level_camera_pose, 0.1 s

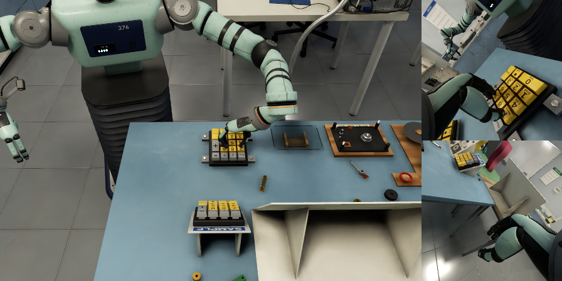R -485 645 579, 3 100 -3, 52 -4 -85, 32, tips 13 17 105, 18 62 105, 3 62 106. L 64 723 675, -9 100 0, 99 9 -4, 31, tips 13 -18 104, 17 -61 105, 3 -62 105. Base. Camera 1575, 0 72 69, 100 0 0
R379661395503600497552496415032t500500500i500500500m500500500 L516681419491600500599509496031t500500500i500500500m500500500 B500500500

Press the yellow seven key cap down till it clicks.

Ri500501500 L516682419491600500599509496032
